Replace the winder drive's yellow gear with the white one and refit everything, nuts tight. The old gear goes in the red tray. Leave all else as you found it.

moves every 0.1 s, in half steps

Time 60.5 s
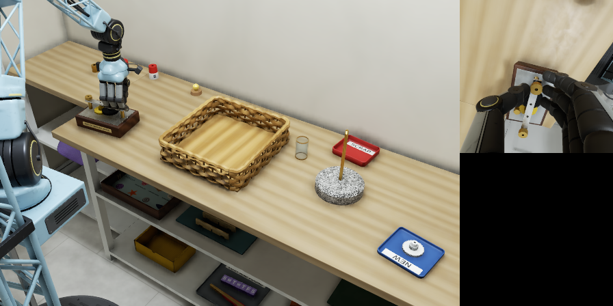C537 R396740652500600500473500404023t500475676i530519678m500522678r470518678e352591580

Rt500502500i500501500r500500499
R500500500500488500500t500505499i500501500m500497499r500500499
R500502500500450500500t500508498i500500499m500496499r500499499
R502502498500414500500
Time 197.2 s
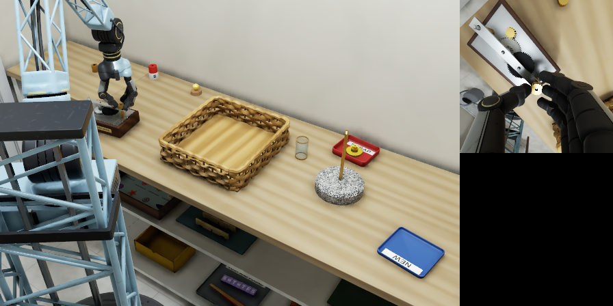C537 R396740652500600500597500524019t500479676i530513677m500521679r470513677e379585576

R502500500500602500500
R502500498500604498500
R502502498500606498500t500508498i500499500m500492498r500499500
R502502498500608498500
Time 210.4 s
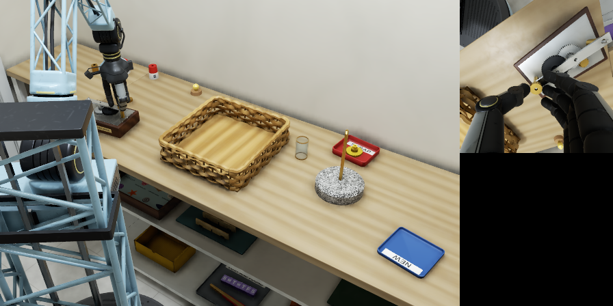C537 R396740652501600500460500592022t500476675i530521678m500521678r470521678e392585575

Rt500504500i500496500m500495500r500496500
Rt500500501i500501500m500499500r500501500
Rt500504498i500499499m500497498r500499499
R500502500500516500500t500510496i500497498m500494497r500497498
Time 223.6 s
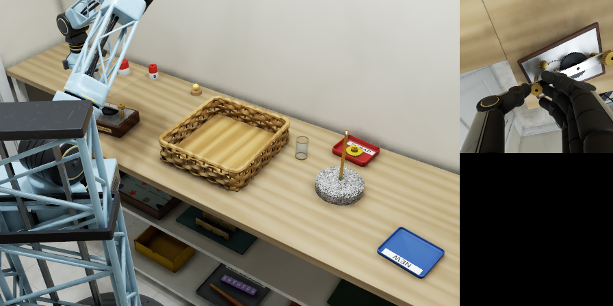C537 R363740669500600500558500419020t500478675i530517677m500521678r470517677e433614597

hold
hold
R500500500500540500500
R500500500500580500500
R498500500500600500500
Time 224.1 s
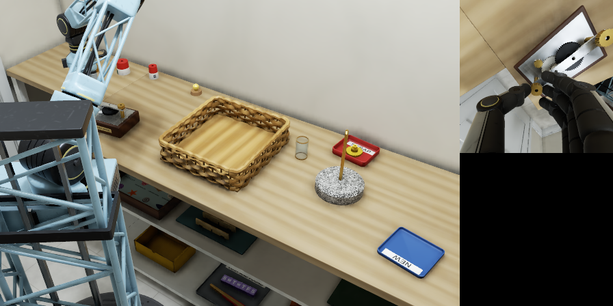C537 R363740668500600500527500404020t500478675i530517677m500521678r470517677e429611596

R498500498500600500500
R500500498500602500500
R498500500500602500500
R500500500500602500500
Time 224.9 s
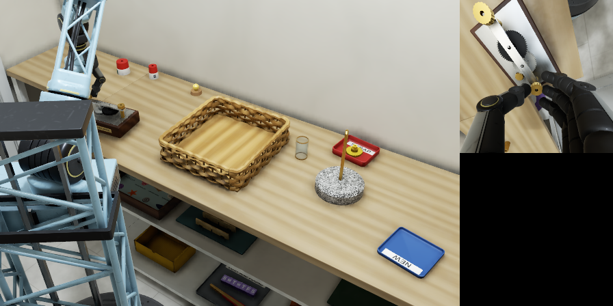C537 R363740668500600500408500461020t500478675i530517677m500521678r470517677e410599591

R500500500498606500500
R500500500498606500500
R500500500500606500500
R500500500500606498500
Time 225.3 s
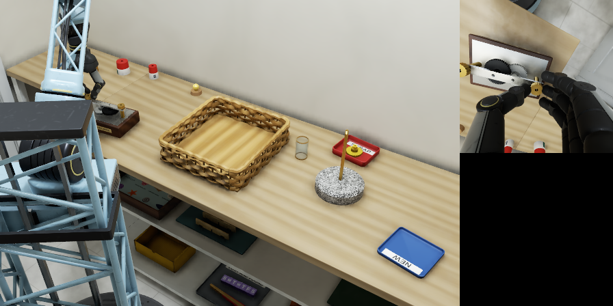C537 R363740668500600500406500533020t500478675i530517677m500521678r470517677e400595589

R500500500500606500500
R500500500500606500500
R500500500500606500500
R500500500500604498500
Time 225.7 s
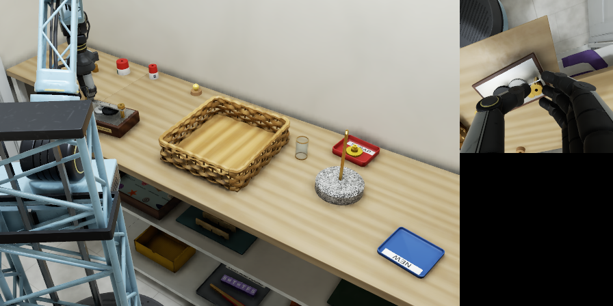C537 R363740668500600500445500583020t500477675i530517677m500521678r470517677e390593588

R500500500500604500500t500504499
R500500500500606500500
R500500500500606500500
R500500500500606500500
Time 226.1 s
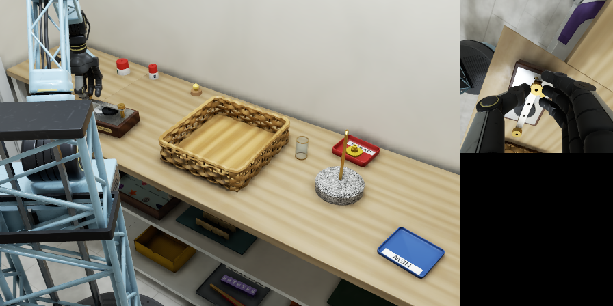C537 R363740668500600500524500597020t500477675i530517677m500520678r470517677e381592586

R500500500500606500500e462498495
R500500500500606500500
R500500500500606498500
R500500498500606498500
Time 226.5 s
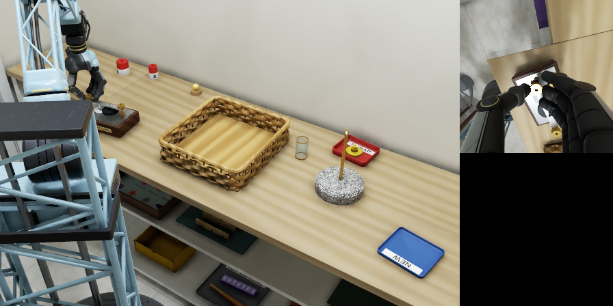C537 R363740668500600500578500563020t500477675i530517677m500520678r470517677e373591585

R500500500500606500500
R500500500500606500500
R500500500500606500500
R500500500500606500500
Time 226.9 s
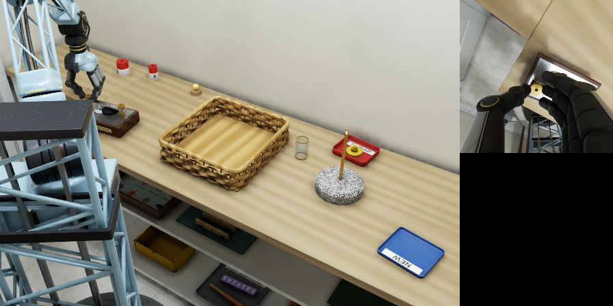C537 R363740668500600500600500493020t500477675i530517677m500521678r470517677e364592584

R500500498500606500500
R500500500500606498500
R500500500500604498500e458510496
R500500500500604500500
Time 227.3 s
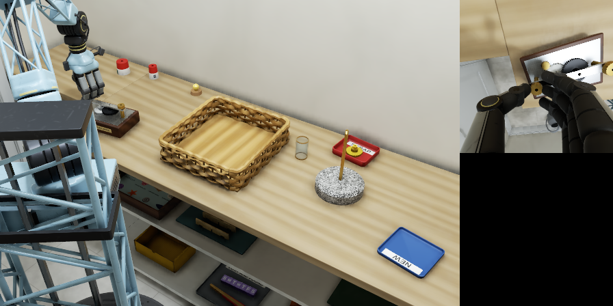C537 R363740668500600500563500422020t500478675i530517677m500521678r470517677e355594583

R502500498500606500500
R500500498500606500500
R500500500498598500500t500502499m500497499
R500500500498574500500t500501500m500499500e450520496
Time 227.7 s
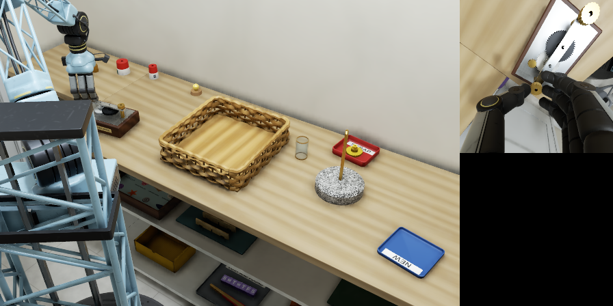C537 R363740668500600500504500400020t500477675i530517677m500520678r470517677e346596582

R500500500500546500500t500499500i500501500m500501500r500501500e454518496
R500500498500520500500m500501500
R502500498500506500500t500499500i500502500m500501500r500502500
Rt500499500i500502500m500502500r500502500
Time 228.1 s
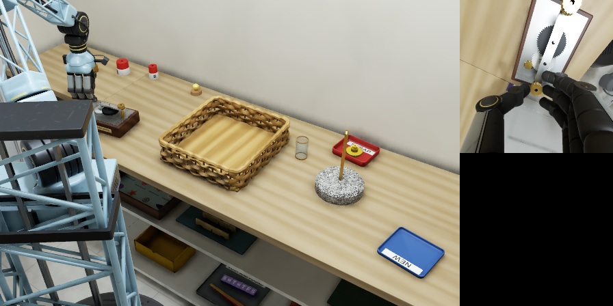C537 R364740668499600500483500401023t500476676i530519677m500522678r470518677e340599581

Rt500496500i500504500m500504500r500504500
Rm500503500
hold
R500500500500482500500t500499500i500503501r500504501
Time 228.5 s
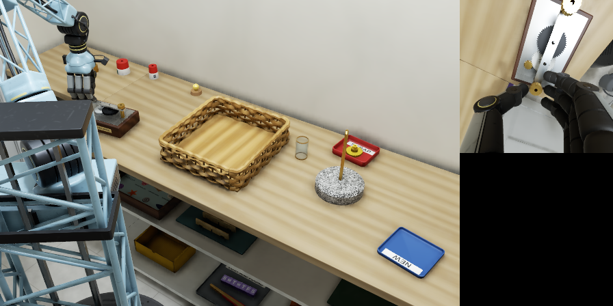C537 R363740668500600500483500401029t500472676i530522677m500525678r470521677e340598581

R500500502500444500500i500503501
R500500502500412500500
R500500500500398500500i500502500r500502500
R500502500500396500500
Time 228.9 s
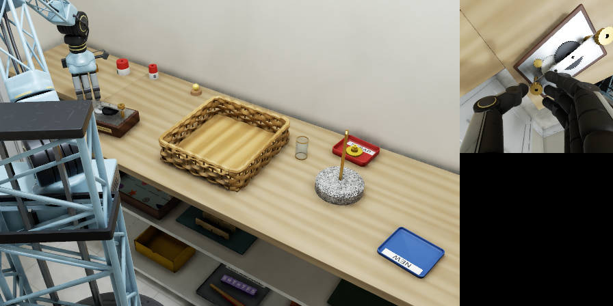C537 R363740668500600499534500406029t500472676i530524678m500525678r470524678e347596582

R500500500500398500500
R502500500500398502500
R500500500500398502500
R502500500500396500500
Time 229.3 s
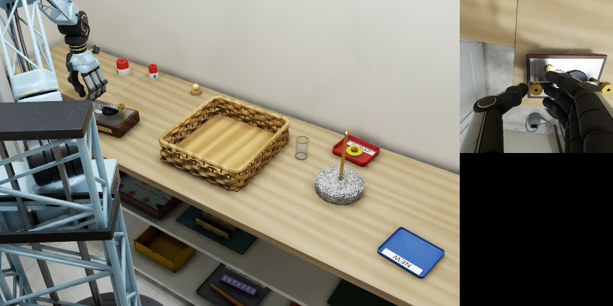C537 R363740669500600499591500459029t500472676i530525678m500525678r470525678e356594583

R500500500500396500500
R498500498500398502500
R500500500500398502500
R500500500500398502500
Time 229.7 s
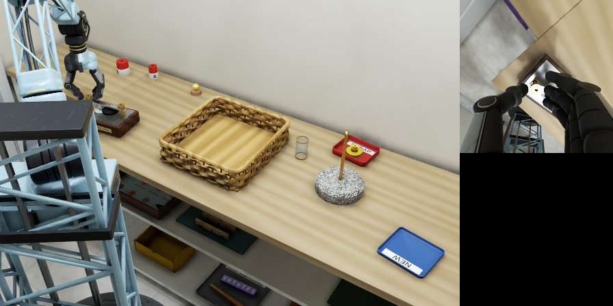C537 R363740668500600499595500530029t500472676i530525678m500525678r470525678e365592584

R500500500500398500500
R502500500500398500500
R502500500500396500500
R500500500500396502500
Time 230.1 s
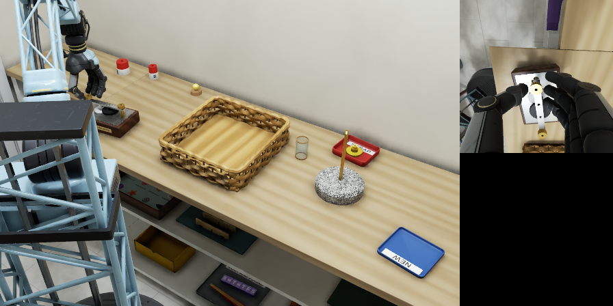C537 R363740668500600500559500581029t500472676i530525678m500525678r470525678e373592585

R500500500500398502500
R500500500500398502500
R500502500500398500500
R500502500500398500500
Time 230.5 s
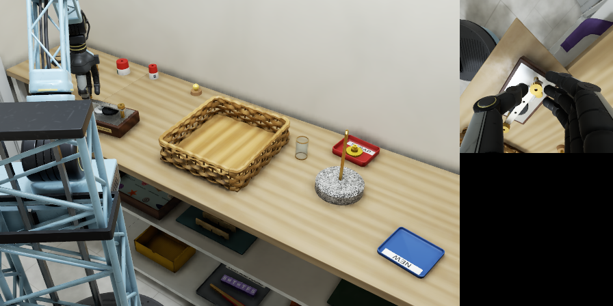C537 R363740669500600500483500598029t500472676i530525678m500525678r470525678e381592586

R500500498500398500500
R500500498500396502500
R500500500500396502500
R502500500500398500500
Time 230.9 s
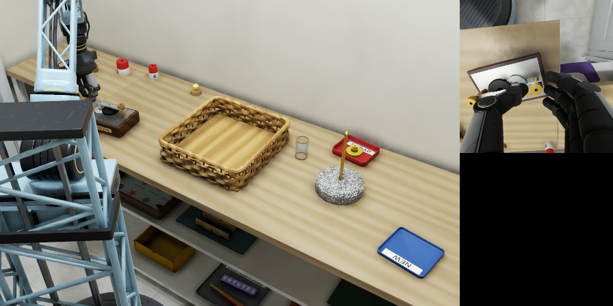C537 R363740669500600500422500562029t500472676i530525678m500525678r470525678e390593588

R502500500500398500500e551510509
R500502498500398500500
R500502500500398502500
R498500500500396500500
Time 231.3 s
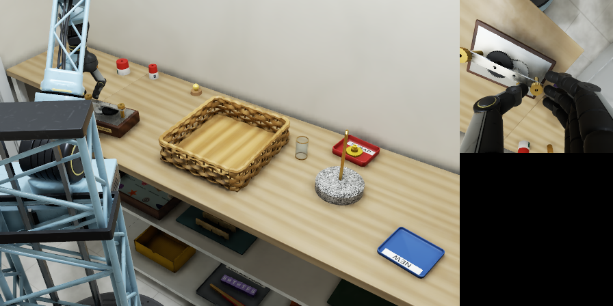C537 R363740668500600500400500495029t500472676i530525678m500525678r470525678e400595589

R500500500500396500500
R502502500500398500500
R500500500500398502500
R500500500500398502500
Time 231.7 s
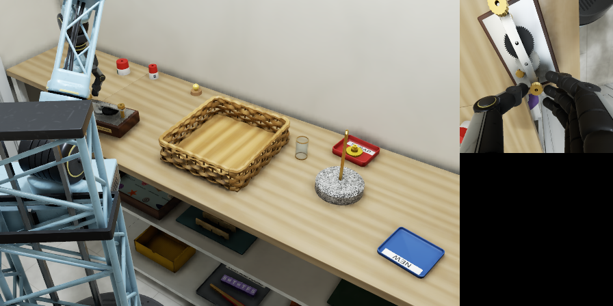C537 R363740668500600499428499430029t500472676i530525678m500525678r470525678e409598591

R500500500500398500500
R500502500502400500500t500501500i500499500m500498500r500499500
R500502500502418500500t500505500i500496500m500495500r500495500
R502500500500444500500i500495500
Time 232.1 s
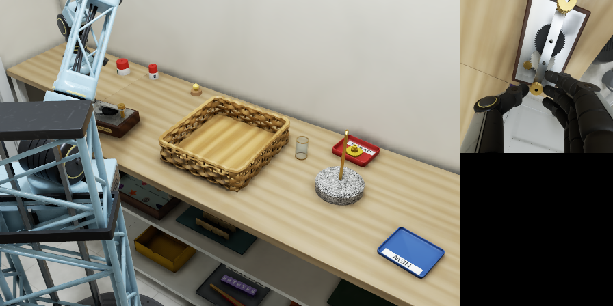C537 R363740668500600500478500402027t500473676i530524678m500524678r470524678e418603593

R500500500500472500500t500505500m500495500r500495500
R498500500500490500500t500505500i500495500m500498500r500495500
Rt500505500i500495500m500499499r500496500
Rt500503499i500499500m500497499r500499500
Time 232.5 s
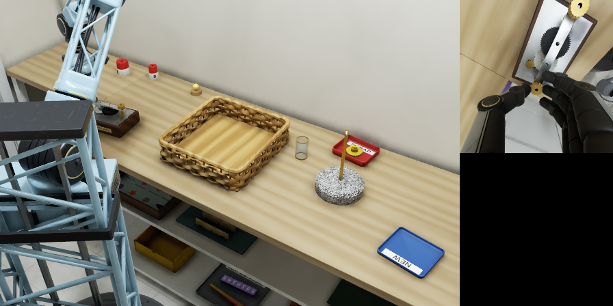C537 R363740669500600500491500400021t500478676i530518678m500522678r470518678e419604593

Rt500505497i500500499m500495498r500499499
R500500498500518500500t500507497i500499499m500493498r500498499
R500500500500556500500m500494498
R500500500500588500500t500508497i500498499m500493498r500498499
